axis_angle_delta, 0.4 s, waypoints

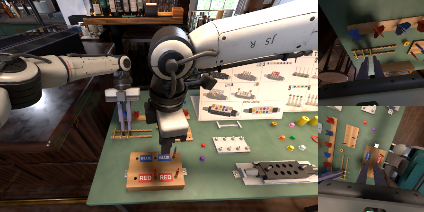R 340 -10 1016, -1 0 -100, -98 -20 1, 20. L 485 146 903, -50 -4 -87, 8 -100 0, 17. Base. Camera 152 1 1351, 72 1 -69, 2 -100 0

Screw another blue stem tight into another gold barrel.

right position: 7.0 -4.0 -1.5; rotation: 0.00 -0.01 1.00 49.1
left position: 0.0 0.0 0.0
base: 0.0 0.0 0.0
